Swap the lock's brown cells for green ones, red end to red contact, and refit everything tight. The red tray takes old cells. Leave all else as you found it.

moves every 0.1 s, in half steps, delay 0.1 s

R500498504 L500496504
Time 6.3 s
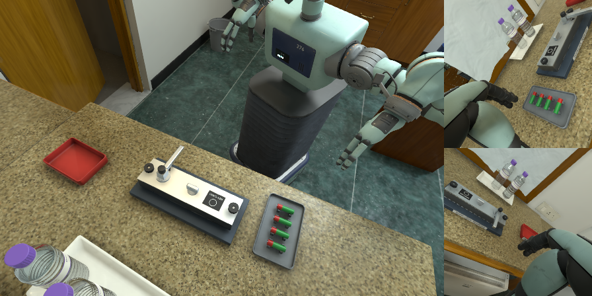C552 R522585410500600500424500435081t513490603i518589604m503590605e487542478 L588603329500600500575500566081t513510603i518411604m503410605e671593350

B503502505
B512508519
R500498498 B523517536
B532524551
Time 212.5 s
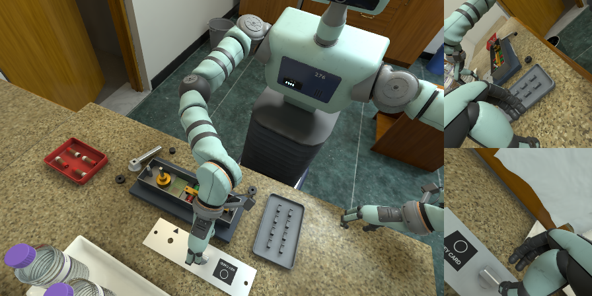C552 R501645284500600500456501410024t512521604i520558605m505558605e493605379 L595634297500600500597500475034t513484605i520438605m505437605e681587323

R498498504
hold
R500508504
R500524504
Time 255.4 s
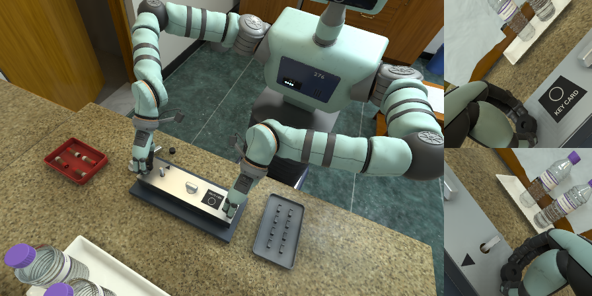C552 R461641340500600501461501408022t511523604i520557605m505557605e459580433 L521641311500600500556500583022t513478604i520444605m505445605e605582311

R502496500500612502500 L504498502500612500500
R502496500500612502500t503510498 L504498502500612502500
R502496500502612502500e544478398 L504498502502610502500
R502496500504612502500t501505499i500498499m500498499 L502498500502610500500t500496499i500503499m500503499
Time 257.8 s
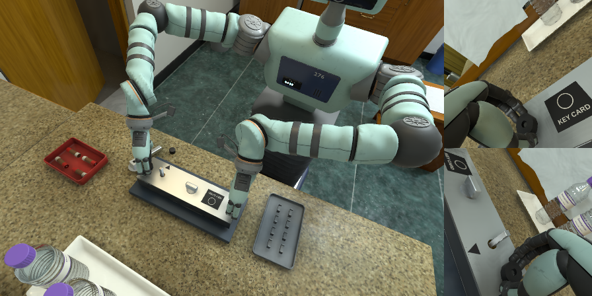C552 R462641340500600501489501401024t512522604i520558605m506558605e459580434 L521641311500600500529501596023t513478604i520442605m505443604e598577315

R500496500500610500500m499494498 L500498502502610500500i499507498m500504499
R500496500500612502500t501508498 L502498500502612502500i499508498
R502496500500612502500 L502498502500612500500
R502496502502612502500m500495499 L502498502500610500500t501492498
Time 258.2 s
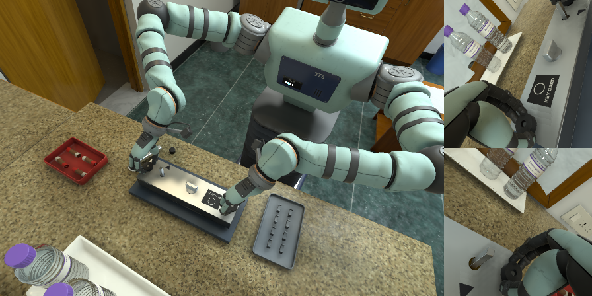C552 R461641339501600500420501441022t512522604i520557605m505557605e462577424 L521641311501600500590499543022t512477604i520442605m505443604e615586307

R500496502502610502500t501507499m500496499 L502498502502610500500t501494499i500505499
R500496502502610502500t500502500i500499500m500499500 L502498502502610500500t500498500i500502500m500501500
R502498502504594502500t501500500i500501500m500501500e559478414 L502498504502594502500t500501500i500499500m500499500
R502496502502516502500t501499500i500502500m500502500 L502498504502518502500t500501500i500499500m500499500
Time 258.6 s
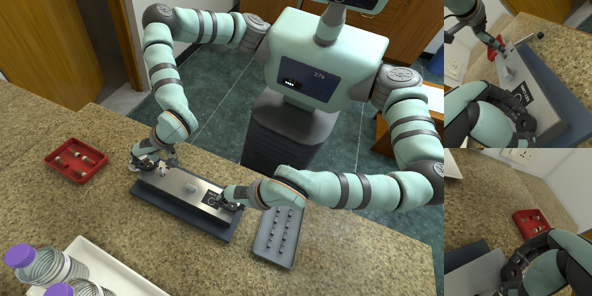C552 R461641339501600499402501521023t511521604i520557605m505556605e471573405 L521641310501600499592499461022t513477604i520442605m505443605e614596307

R502494502500434500500t501499500i500503500m500503500 L504498504500436500500t500502500i500498500m500498500
R504494504500400500500t500498500m500503500e455518568 L504494506498400500500t500502500i500498500m500498500
R502496504500394500500 L502494504500394500500t500503500i500498500m500498500
R500498502500392500500i500501500 L500496502502392502500t500502500
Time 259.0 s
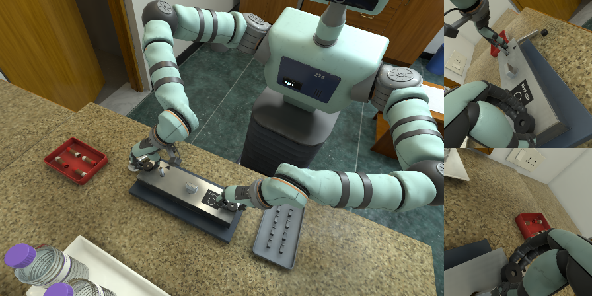C552 R461641339500600500400500494027t512520604i520559605m505559605e468572410 L521642311501600499599499487027t512479604i520439606m505440605e617592306

R500498500500390500500t500499500i500501500m500501500 L500498502500390502500
R500498502500390500500t501498500i500501500 L500498502500390500500t500501500
R500496502498392500500i500501500 L500496500500392500500t500502500
R500496502498396500500 L502496502498396500500m500499500
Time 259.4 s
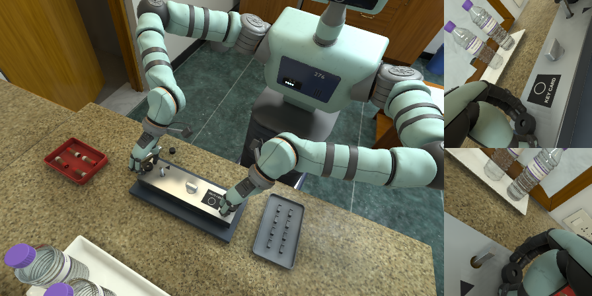C552 R462642339500600501437501422030t512518604i520561605m505561605e461577428 L521642311500600501576499564030t512481604i520438606m505439605e610581309

R500496502498400500500m501501500 L502496502498400500500
R500496500500402500500t500503500i500498500m501497500e492548500 L502496502498400500500t500497500i500504500m500503500
R500496498500398500500t500504500i500496500m500496500 L502496502500396498500t500495500i500506500m500504500
R502496500498404498500t500504500m500495500 L502496502500404498500m500504500
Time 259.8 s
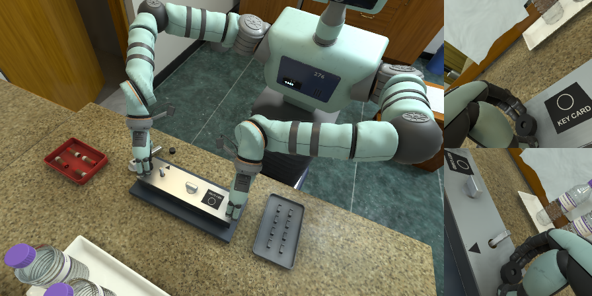C552 R461641339499600501510501400031t513518604i520561605m506561605e459583434 L521642311499600500509500600031t512482604i520439606m505439605e593574319

R504496500496440498500t500504500i500496500m500496500 L502494502500442500500t501500500i500501500m500499500
Rt500501500i500501500m500499500 Lt502496499i500501499m500501500
Rt500504499i500499500m500499499 L506496502t502492498i499503499m500502499
R504496502502500500500t500508498i500497499m500497498 Lt501490498i499504499m500504499
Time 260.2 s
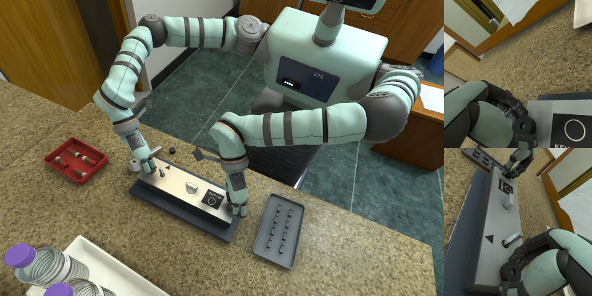C552 R461641339500600499553499415024t513521604i520558605m505557605e458590430 L520641311499600500464500593025t512480604i520443605m505441605e583571327

Rm500497499
Rt501506499 Lt500490498i499506499m500503499
Lm500504499
hold
R504494500m500496499
hold
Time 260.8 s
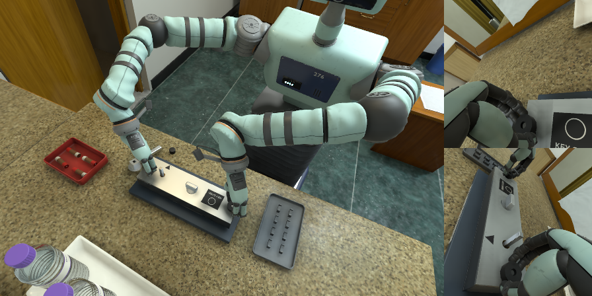C552 R461641339500600500553500415023t512522604i520557605m505557605e459590430 L521641311500600500464500593022t513478604i520444605m505444604e583572327

hold
R504496502500548502500 L504498500500546500500
R504496502502592502500 L504498500500592500500
R506494502500600500500t502507499i499497500 L506496500500602500500
R506494500498598500500t502508499i499496500 L504498500500598500500
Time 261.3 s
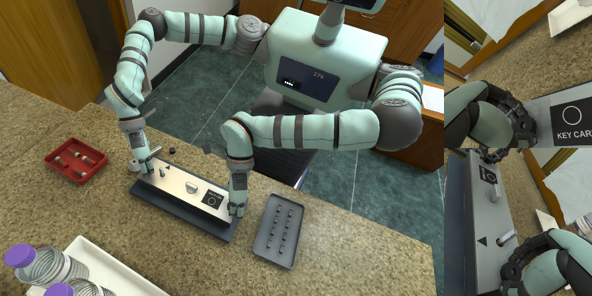C552 R461641339500600501521501402023t512522604i520557605m506557605e458585434 L521641311500600500498500600022t513478604i520444605m505444604e590573321

R504494500498600500500t503509498m499495498 L504498502500602500500
R504496500500608502500i499495499m499494498e510480454 L504498502500608500500e582542457
R504496500500612502500t503509498 L504498500502610500500
R504496500498612502500 L504498500502612502500
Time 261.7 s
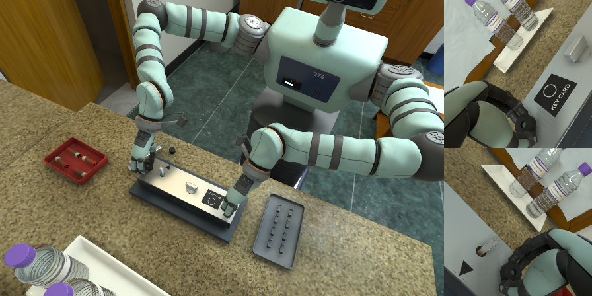C552 R461642340501600501446501416022t513523604i520557605m505557605e460579431 L521642311501600500569500572021t514477604i520443606m505444605e608580310

R504496500500610502500 L504498502502612502500
R502494500502608502500e542476399 L504498500500608502500
R502494500502608502500t501506498i500497499m500497499 L502498500500606502500t499495499i500505499m500503499
R502496500502608502500t500502500i500499500m500499500 L502498500502608500500t500499500i500501500m500501500
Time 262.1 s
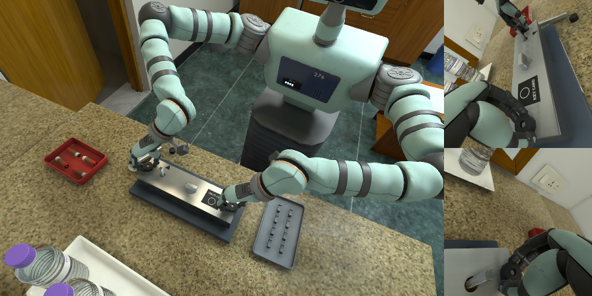C552 R461642340501600500401501484022t513522604i519557605m505556605e466574413 L521642311501600499600499497021t513477604i520443606m505443605e617589307

R504496500502580502500t499500500i500501500m500501500e553480424 L502498502502584502500t500501500i500499500m500499500
R504494500502498502500t500499500i500502500m500502500 L502498502502500502500t500502500i499499500m500499500
R502494502500426502500t501499500i500503500m500502500 L502496502500422500500t500502500i500498500m500498500
R502494504500398500500t501498500i500503500m500502500 L502494504498396500500t500503500i500498500m500497500
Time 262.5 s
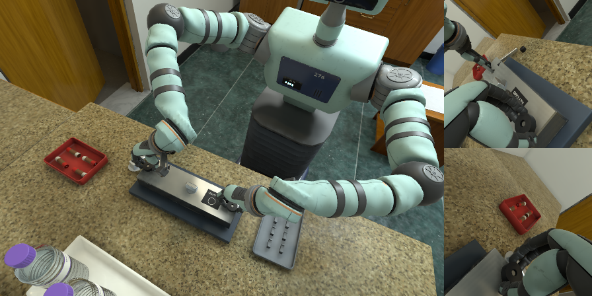C552 R461642339500600500404500529025t512521605i520558605m505558605e473570402 L521642310500600500588500453025t513478604i520441606m505442605e613597307

R502496504500394500500t500497500m500503500 L502494506500394502500t500503500i500498500m500497500
R500498502498394500500e463524581 L502496504502396502500i500497500
R500498500500394500500t500498500 L500498502502396502500t500502500i500498500m500499500
R502498500500394500500 L500496500500394502500i500500499
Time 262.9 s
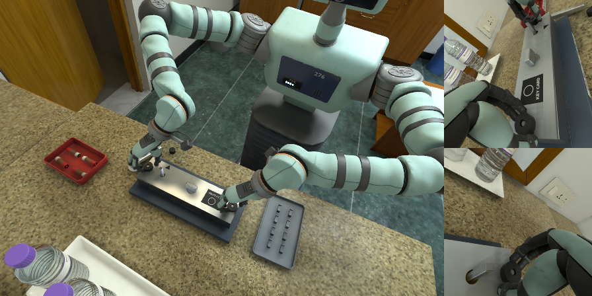C552 R462641339500600500413500452030t513518605i520561605m505561605e463574420 L521642311501600500595499531030t513481604i520438606m505438605e616583307

R500496502500396498500t500499500 L500494500498392500500
R500496502498398498500 L500496502498396500500t500501500
R500496502498404498500m501501500 L502496502500402500500e414466551
R498496500500406500500t500504500i500497500m501497500e492548500 L504496502500404500500t500497500i500503500m500503500
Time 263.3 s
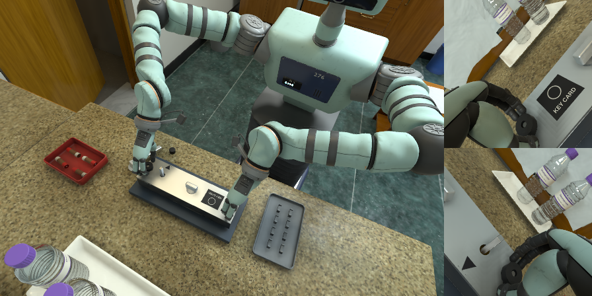C552 R462641339500600501474501403032t513517605i520561605m505561605e460578433 L521642311500600500544500590032t513482604i520438605m505438605e601575314

R500496498500400498500t500505500i500495500m501495500 L504496502500398498500t500496500i500504500m500505500
R502498500498414498500t500505500m500495500 L502498502500416498500t500496500i500504500
R504498500498492500500t500502500i500499500m500499500 L500496504500494500500t500501500i500504500m500504500
R504498500500570500500t500505499i500498499m500499499 L504496502500570500500t501497500i500499500m500500499
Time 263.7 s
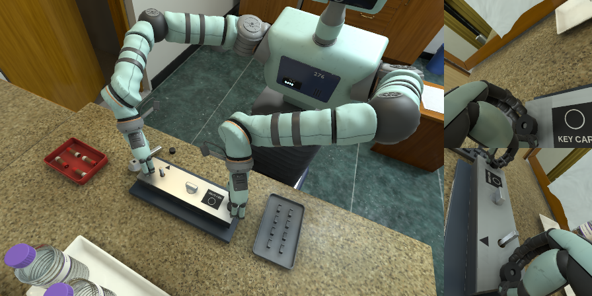C552 R461641339500600500543500410024t513521605i520558605m506558605e458588431 L521642311500600500475500597026t512481604i520442605m505442605e585570326

R508492500500598502500t500509498i499495499m500497499 L508496502500596500500t501493499i500501500m500501499
R508492502498598502500t501510498 L504496502500598500500t501488497i499504499m500504498
R504496500498600500500t503511497i500495499m499495498 L502498502500602500500
R502496500500606500500i500494499m499493498 L502498500500608500500t500491498i499506499m500505499
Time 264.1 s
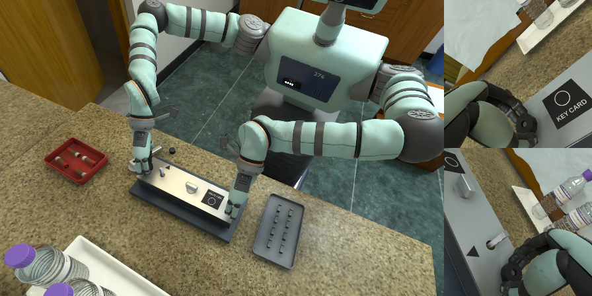C552 R462641340500600501481501402022t511523604i520557605m506558605e459581434 L521641311500600500537500593023t514478604i520442605m505443604e599574315

R502494500500610502500 L502498500502610500500i500506499
R502496498500608502500e523482415 L502498502502608500500
R502496500500606502500 L502498502502606500500
R502494502500606502500 L502498502502606500500e512574490
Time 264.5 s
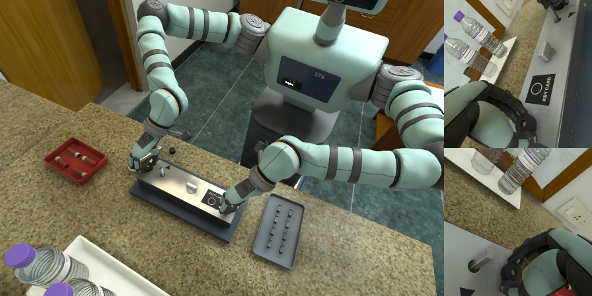C552 R461642339501600500415501447021t512523604i520556605m505557605e462577423 L521642311501600499593499536022t513477604i520442605m505444605e615582308

R502496502502606502500t502507499i499497499m500497499 L502498502502606502500t500495499i500504499m500503499
R502496500504608502500t500502500i500499500m500499500 L502498502502608502500t500499500i500501500m500501500
R502494502504580502500t500499500i500501500m500501500e555478420 L502498504502584502500t500501500i500499500m500499500
R502496502502494502500t500499500i500502500m500502500 L502498504502506502500t499502500m500498500
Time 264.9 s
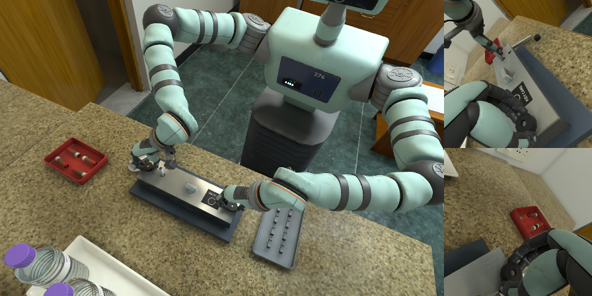C552 R461642339501600499403501525022t512522604i520556605m505556605e471572404 L521642310501600499590499457022t514477604i520441605m505443605e613596307

R502494502500418500500t500498500i500502500m500502500 L502496504500436500500t499502500i500498500m500498500
R504494504500390500500t500498500i500503500m500503500e449522584 L502494506498410500500t500503500i500497500m500498500
R502496504500384500500t500497500i500503500m500503500 L502494504500406500500m500498500
R500498502500382500500m500502500 L502496502502406500500t500502500
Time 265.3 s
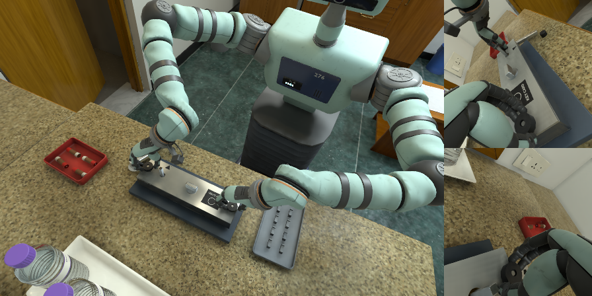C552 R462641339500600500401500486027t512520604i521559605m505559605e467572412 L521642311500600499599500484027t513480604i520439606m505441605e617592307

R500500500500384500500i500502500 L502500500500408500500
R500498500498388500500t501499500e482518565 L500498500500410502500
R500496502498392498500t501504500i499496500m501497500 L500496500500412502500t499498500i500504500m500502500
R500494502498398500500t501505500i499494500m501495500 L502496500500418500500t499496500i500506500m500504500
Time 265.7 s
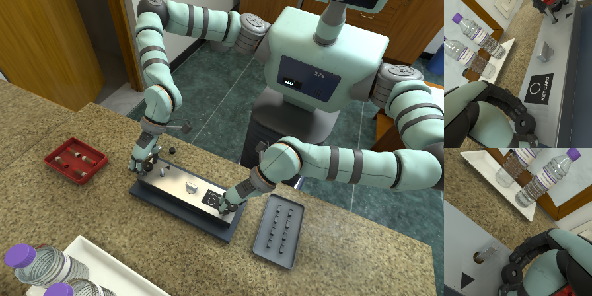C552 R462642339500600501447501415031t512518604i521561605m505561605e460577430 L521642311500600500586500551030t513481604i520438606m505439605e613582308

R500494500498406500500e492540510 L502494502500422500500i500506500m500504500
R500494500498428498500i500498499m500499499 L502496502498440500500t500498500i500501500m501500500
R502496500498466498500t500507498i500497499m500498499 L502496502498472500500t501495499i499502499m500501499
Rt500511497i500495498m500496498 Lt502490498i499504499m500503499
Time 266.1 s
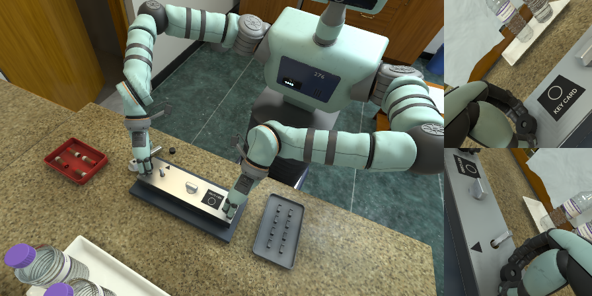C552 R461641339500600500513500401024t513521605i520557606m506557605e459583434 L521642311500600500546500589024t512479604i521443606m505443605e602576313

L504496500t501492498m500503499
Ri499495499
R502496500500522500500t501515495i499493498m499494498 L502496500500518500500t501490497i499506498m500504499
R502496500500560500500t502519494i498491498m499492498e502488496 L502496500500550500500t501487497i499507498m500505499
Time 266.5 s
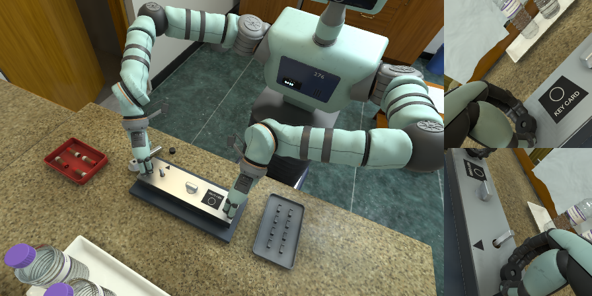C552 R461642339500600500516500401022t513522604i520556605m506557604e459583434 L521642311500600499543501590022t512478604i520443605m505443604e601576314

R504496500500588500500 L504496500500572500500t501485496i499507498m500506498
R504496500500600500500 L502496500502580500500t500484495i499508498m500506498
R502496500500606500500m500492497 L502498502502584500500t500481494i499511497m500507497
R502496500500612500500 L502498504500590500500t499482494
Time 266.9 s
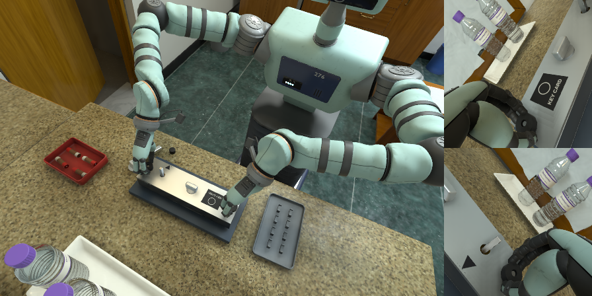C552 R462642339501600501458501409020t510523604i520556605m505557605e459580433 L521642311500600500580500560021t514477604i520443605m505444604e611581309

R502496502500614502500e525482409 L502496504500594500500
R502496502502616502500t505517495i499493498m500493497 L502496504500594500500
R502496502502616502500t506516496m500493498 L502496504500594500500t500486496i499509498m500506498
R502496504502608502500t507515496 L502496504500588502500t500495499i500503500m500502500
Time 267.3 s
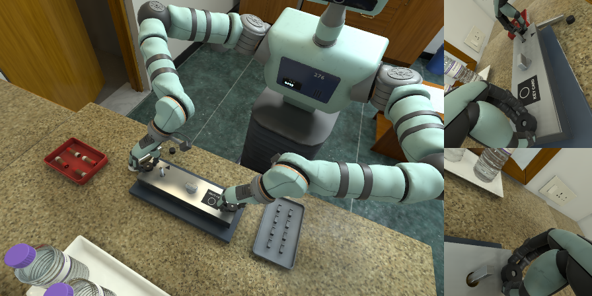C552 R462642339501600500404501473020t509523604i520555605m505557605e464576416 L521642310501600500600499494020t513476604i520443605m505444604e617589306

R502496504502600500500t510515496m500493498e555482414 L502496506500582502500t499500500i500500499m500499500
R502496502502578500500t511514496i498494498m500495498e557476426 L502498506500542500500t497501500i500499500m500498500
R504494502500538500500t510513497 L504498504498464498500t497502500i500498500m501498500
R502494502500510500500t511512497 L504498502498410498500t498494499i499503500m501502500
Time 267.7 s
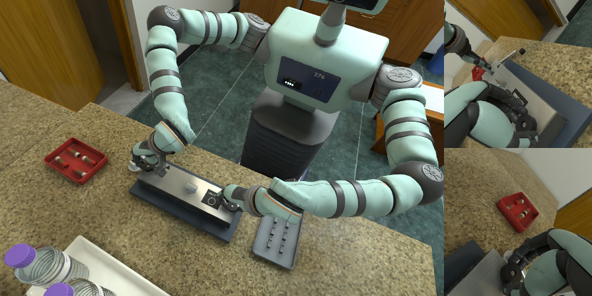C552 R461642339500600500410500543020t507523604i520555605m505556605e475570399 L521642311500600501584501445024t516479604i520442605m505443605e611597308

R502496502t511513497 L502496502498396502500t500487497i499507499m500506499
Rt511515496i498492498m499494498 L502496502500422502500t501480494i499511497m500510497
Ri498491498 L502496502500502502500t503480494m499510497
Rt511516495 L502496500500572500500i498510497m499511496
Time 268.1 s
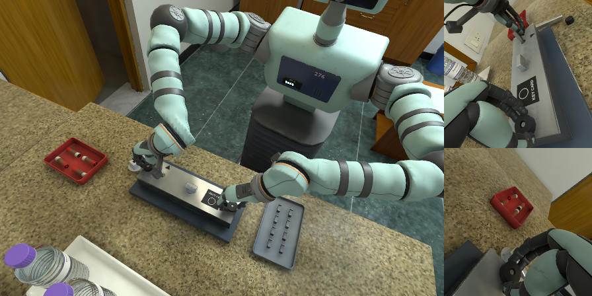C552 R462641340500600500412500547020t509524604i520556605m505556605e476569398 L521642311500600500600500508021t510476604i521443605m506442605e617586307

Rt512516495 L502496498500602500500
R500496500500502500500t512514495 L500496502500604500500t502482494m500509497
Rt512513496m500495498 L502496506500568502500t498484494m501507497
Ri499492498m500496499 Lt495485495m501506498
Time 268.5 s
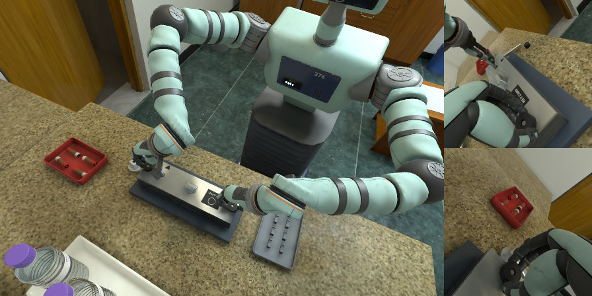C552 R462642339500600500412500547020t509524604i520556605m504555605e476569398 L521642310501600499584499445019t518475604i520442605m504445605e611596308

Rt511513497 L504496506500504500500t493486495i499510497m501505498
Li499510498
Ri498493498 Lt492486496
Rt504509498i499495499m501497499 Lt492486495
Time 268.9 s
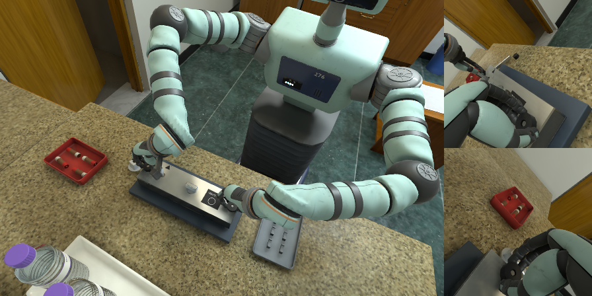C552 R461641339500600500412500547020t514523604i520556605m504556605e477569398 L521642310500600500578500437019t518475604i519442605m504445605e609598309

Rt501503500i500498500m500499500 Li500509498
Rt499500500i500501500m500501500 Lt491488496i500508498m501504498
Rt500499500i500501500m500501500 Lt491489496
Rt500499500i500502500m500502500 Lt491489497i499507498m502503499
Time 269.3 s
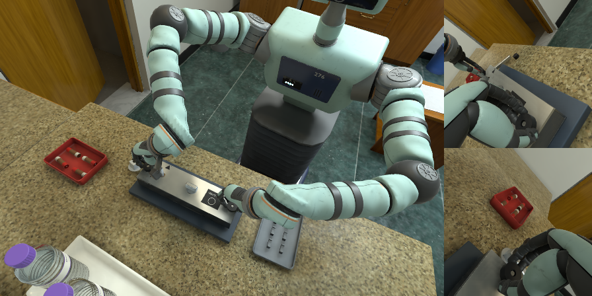C552 R461641339500600500412500548023t513521605i520557606m504557605e477569398 L521642310500600500578500437020t517476604i520442606m504445605e609598309

Rt500498500i500503500m500503500 Lt492490497
Rt500496500i500504500m500504500 Lt492489496
Lt493487496m500506498
L502498500500502500500t494486496
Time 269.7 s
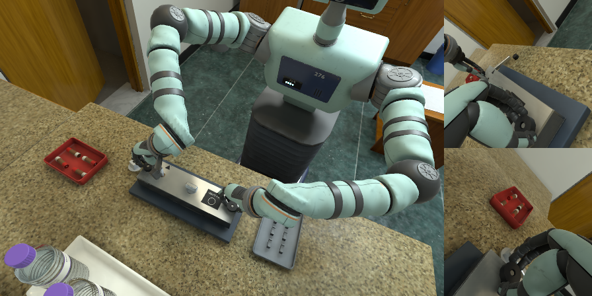C552 R461641339500600500412500548029t513519605i520560606m504561605e477569398 L521642311500600500578500437021t514477604i520443605m506443605e609598309

Rm501501500 Lt495485495i500507498m500507497
R502496502500494500500
R502496502500460500500 Lt494485495
R502496502500426500500
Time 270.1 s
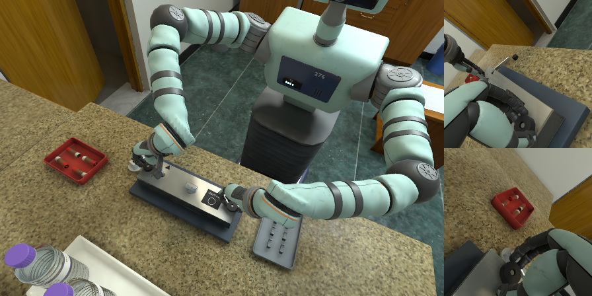C552 R462641339500600500409500542032t513517605i520562606m505562605e476569398 L521642311500600500577501437020t514476604i521444605m505443605e609598309

R502498502500410500500 L500496502t494484494m500509497
R500498502498408500500t500503500i500496500m500497500
R500496502498408500500t500505500i500494500m500495500 Lt495483494
R502496502500420500500t500505500m500495500
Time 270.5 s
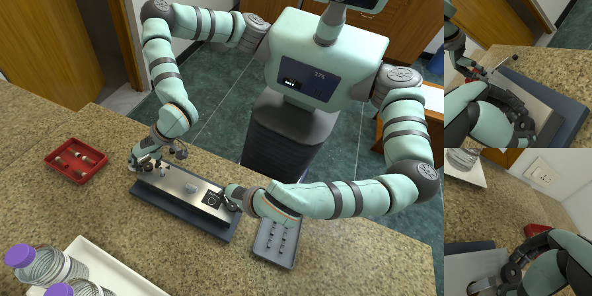C552 R462641339500600500403500475029t513518605i520560606m505561605e467572412 L521642311500600500577500437020t514476604i521444605m505443605e609598309

R502496502500486500500t500502500i500498500m500499500e498502504
R500498500498558498500t500507498i499496498m500497498
R502498498500588500500t501515495i498492497m500494497
R502496500500594500500t502519494i498491497m500492497
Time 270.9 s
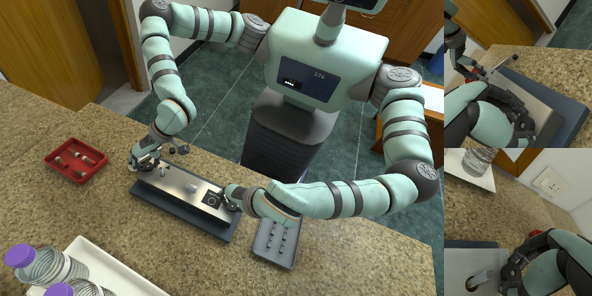C552 R461642339501600500402501481023t512522604i520556605m505558605e465573415 L521642311500600500577500437020t514476604i521444605m505443605e609598309

R502496502500594500500
R502496504502586502500t505517495i499491498m499490497
R502494504500552502500t508517495
R502494502500518500500t510517495m499491497
